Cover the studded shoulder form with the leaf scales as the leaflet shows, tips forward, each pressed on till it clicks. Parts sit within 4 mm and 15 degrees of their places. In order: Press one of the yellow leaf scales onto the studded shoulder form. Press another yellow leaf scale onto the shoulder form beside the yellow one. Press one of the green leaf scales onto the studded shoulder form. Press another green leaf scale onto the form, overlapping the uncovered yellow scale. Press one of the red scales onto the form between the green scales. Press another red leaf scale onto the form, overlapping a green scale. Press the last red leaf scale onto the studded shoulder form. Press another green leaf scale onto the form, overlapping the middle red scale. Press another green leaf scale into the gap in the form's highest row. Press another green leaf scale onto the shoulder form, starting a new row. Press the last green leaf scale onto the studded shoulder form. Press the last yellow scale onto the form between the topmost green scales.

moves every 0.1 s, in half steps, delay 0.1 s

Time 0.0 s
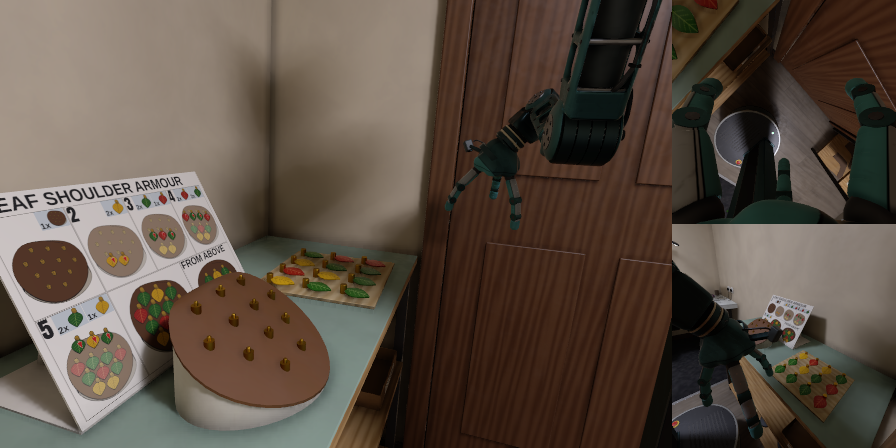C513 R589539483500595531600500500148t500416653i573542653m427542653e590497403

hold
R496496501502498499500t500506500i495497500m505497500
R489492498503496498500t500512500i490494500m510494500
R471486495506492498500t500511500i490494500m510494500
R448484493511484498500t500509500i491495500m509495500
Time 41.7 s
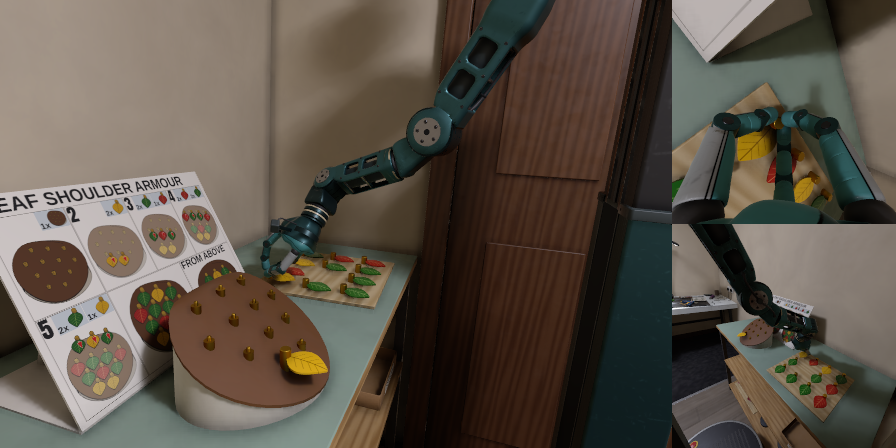C513 R465575474437576516484467593008t500483652i505503651m488507652e551501450

R522450426501504502500t500512494i488493492m515490491
R528460410501504502500t500514493i486492490m517489489
R530466399499504503500t500515492i485491489m519488488
R530470396499504503500m519488488
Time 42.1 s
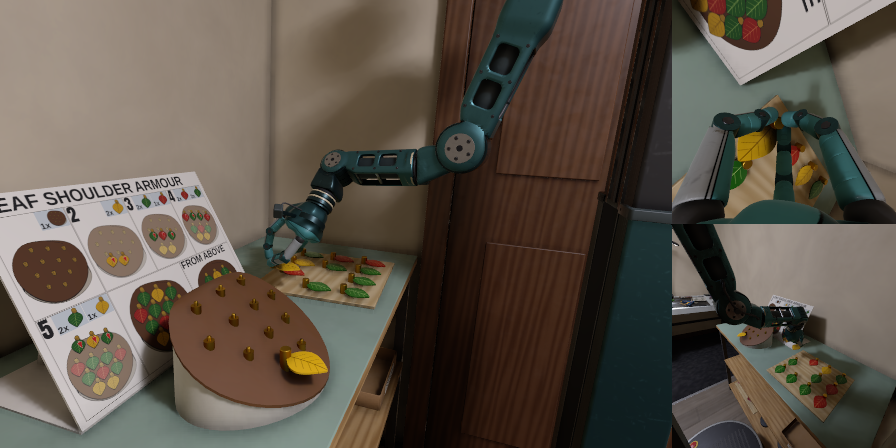C513 R470566457437575518487467593007t500483652i505503651m488507652e565506439

R530474396499504503500m519488488
R530478396499504503500m518488488
R530482396501506502500m518488488
R532484395501506502500t500513494i488493492m516489490
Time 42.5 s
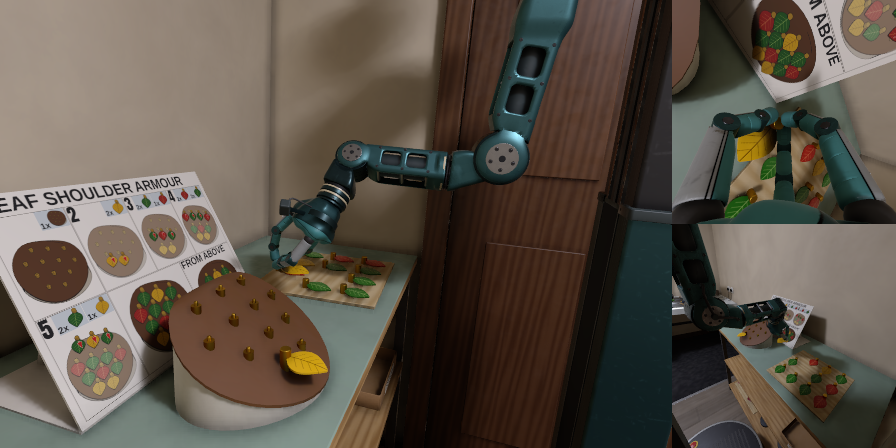C513 R476562436436574521491466594007t500483651i504503651m488507652e577508432

R532486392499504503500t500511495i490494494m514490492
R532490395499504503500m514490492
R532492395499504503500i491494494m513491492
R532494395499504503500t500511495i491494494m513490492
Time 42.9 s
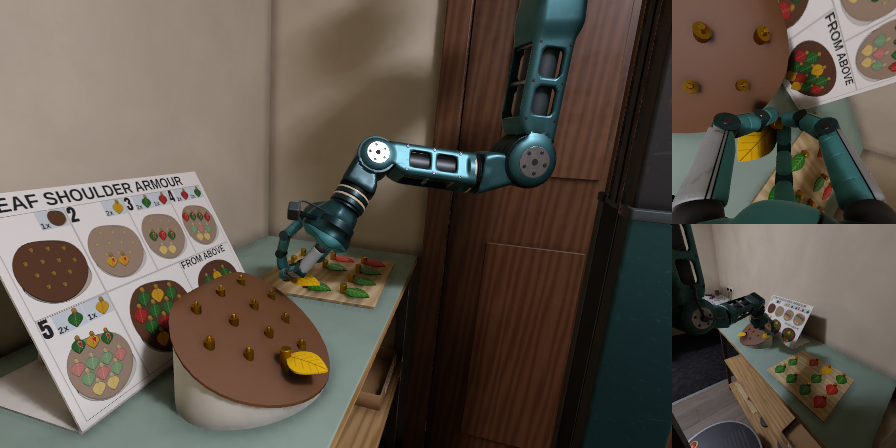C513 R482559417436573524495465594007t500483652i505503651m488507652e583509432

R530498396498504501500i491494494m513490492
R528504403500504500500i491494494m513490492
R524512415500504500500i491494494m513490492
R519522436i491494494m513490492
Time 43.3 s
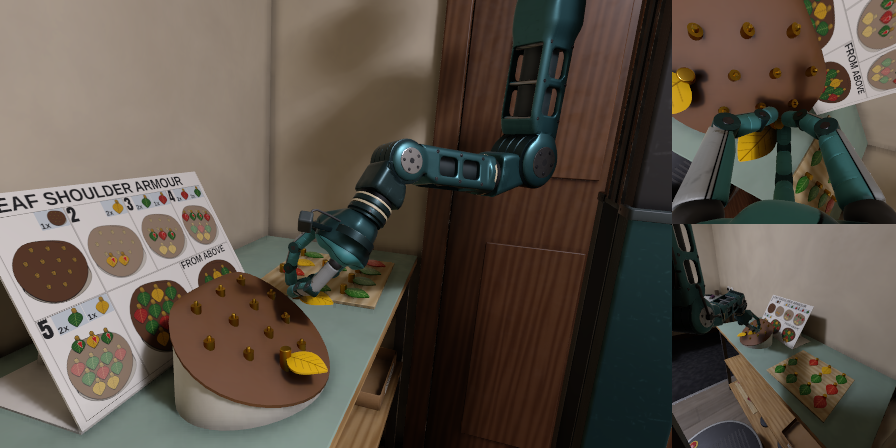C513 R488559396436572526498465594007t500483652i505503651m488507652e581509431

R513530459498502501500i492494495m513490492
R508528480m513490492
R504522492m513490492
Ri491494494m513490492
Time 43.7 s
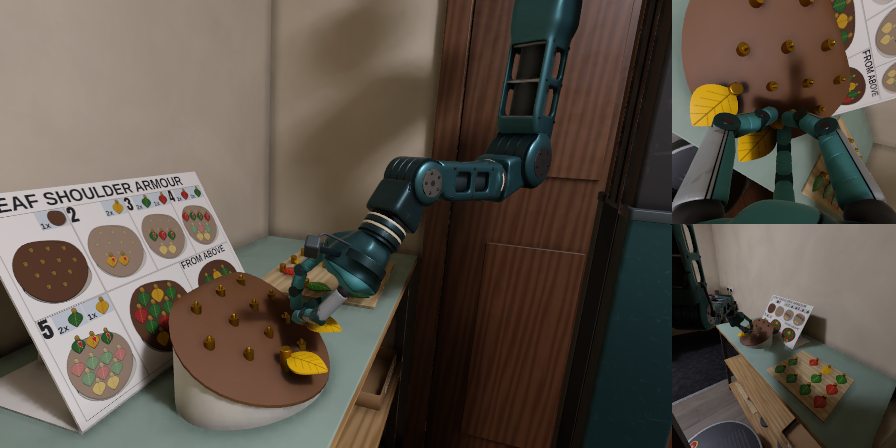C513 R491565388436572527500465594008t500483652i505503651m488507652e580509429

Ri491494494m513490492
Ri492494494m513490492
Rm512489492
Rm512489492
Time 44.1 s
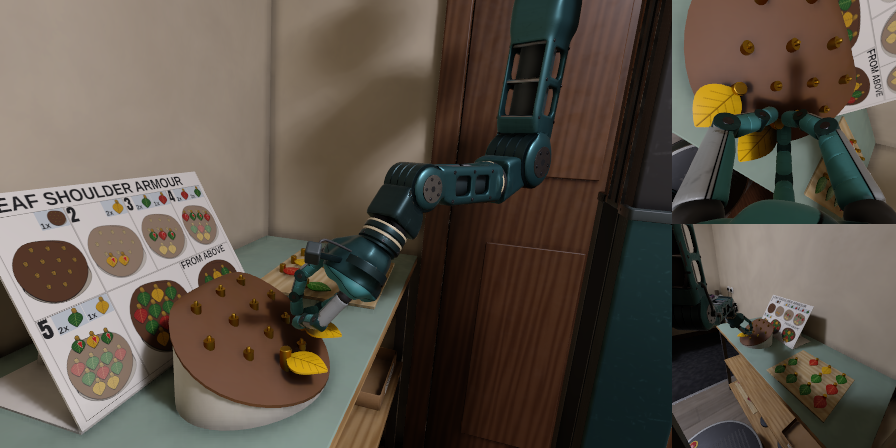C513 R491565388436572526500466594008t500483652i505503651m488507652e580509429

Ri492494495m512489492
Ri492494495m512489492
Ri492494495m512489492
R498502501i492494495m512489492
R498512501501502497500i492494495m512489492
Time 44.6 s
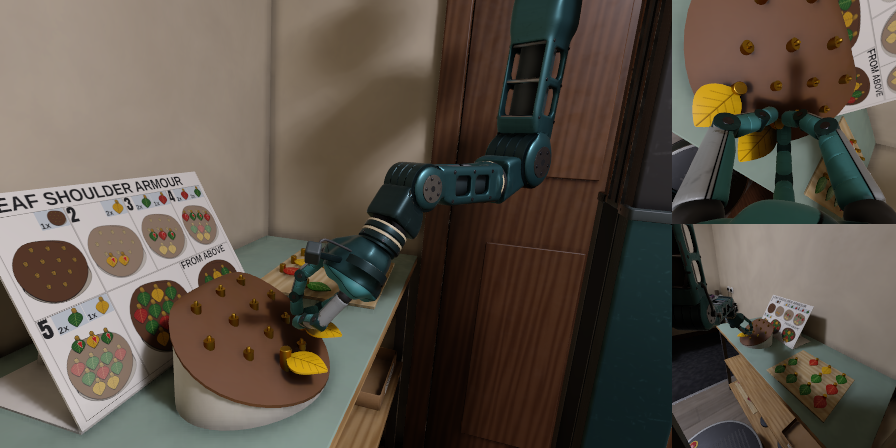C513 R491566388436572526500466594008t500483652i505503651m488507652e580509429

R497520502499504496500i492494495m512489492
R498522501i492494495m512489492
R498518501i492494495m512489492
R500514500499500498500i492494495m512489492
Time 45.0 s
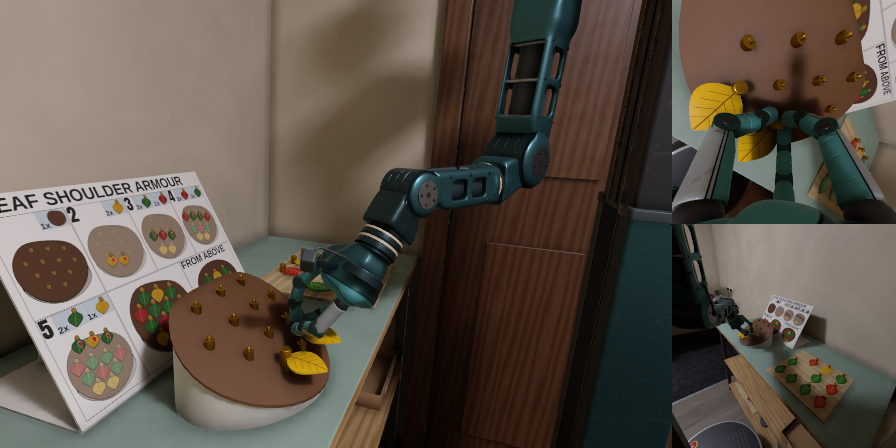C513 R490569389438573527501466594008t500483652i505503651m488507652e578508428

R500514500i492494495m512489492
R503518501i493494495m512489492
R503522501i493495495m512489492
R504528502t499512494i491494494m513488491
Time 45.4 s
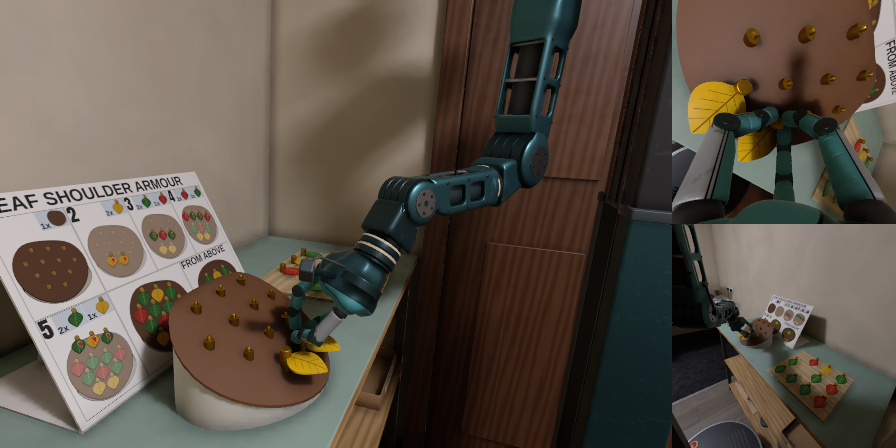C513 R490572389438574527501466594008t500483652i505503652m488507652e578508428

R504534502t499513493i488492492m515487489
R504534502i483490488m518489489
R504530502t500514493i482490487m519489488
R504520502
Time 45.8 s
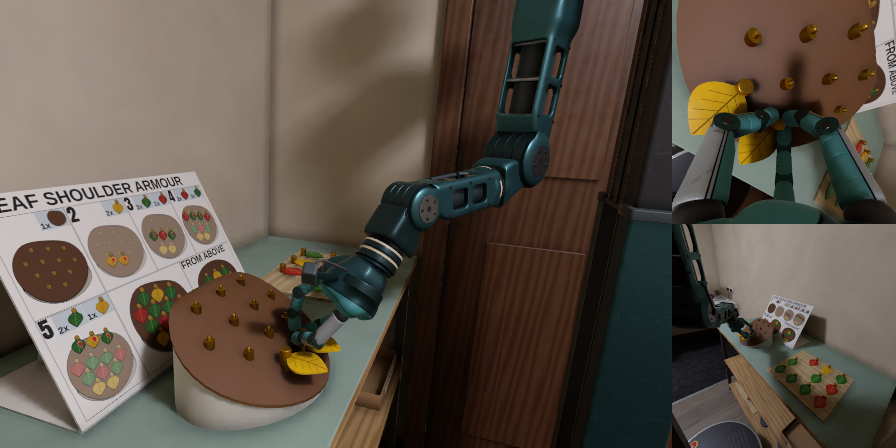C513 R490572389436572526501467594007t500484651i506503651m488507651e577508428

R503508500
R501500502
R501494502
R501494502
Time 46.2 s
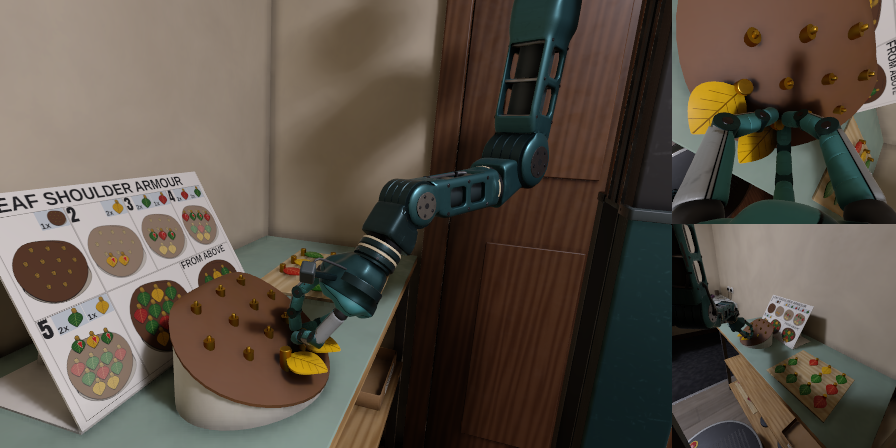C513 R490572389438574527501466594007t500483651i504503650m488507651e578509428

Rt500512494i487493491m517490490
Rt500514494i486492490m519489489
R502496499t500515493i485491489m519488488
Rt500512494i489493492m515491491
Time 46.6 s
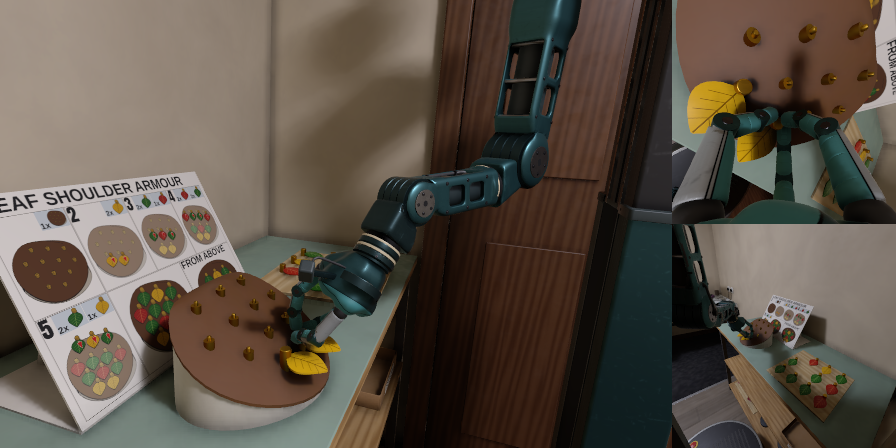C513 R490572389438574527500466594007t500483652i504502650m488507652e578508428

Rt500504498i496498498m505497497
R502498499t500499500i501500500m499500500
Rt500499500i502501500m499501500
R502496499t500498500i502501500m499501500
R500488500t500498499i502501500m499501499
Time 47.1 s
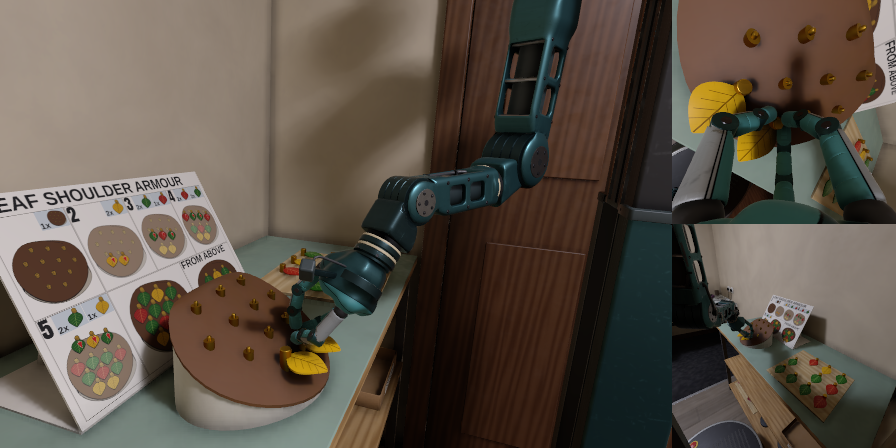C513 R490571389438574527501466594011t500481652i505503650m486508653e578508428

R501478504t500494500i507504501m495503499
R499466516t500489500i517510501m489506499
R499458530t500490501i517510502m490506501
R496460557499498498500t500495501m493504501
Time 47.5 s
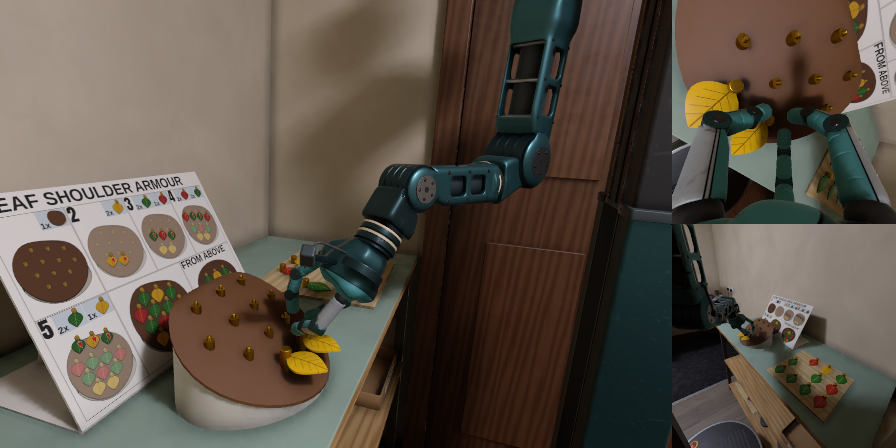C513 R490563393438574527500466594038t500470652i521512652m476514652e580509430

R497470583499496498500t500500501i507504501
R497482604499496498500t500501500
R501490614501496497500
R505498616499498496500
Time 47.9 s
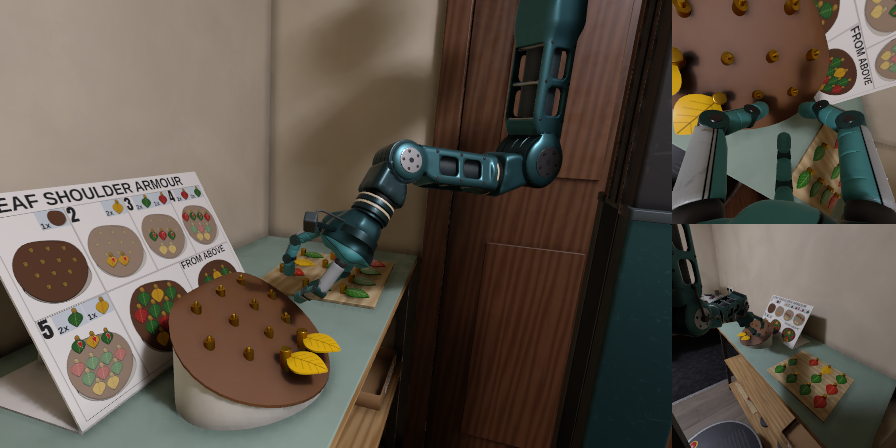C513 R490560414439576524496468595042t500471652i525515652m475515652e588508433

R509502615499496496500
R514504615
R519506616501496497500
R524510612
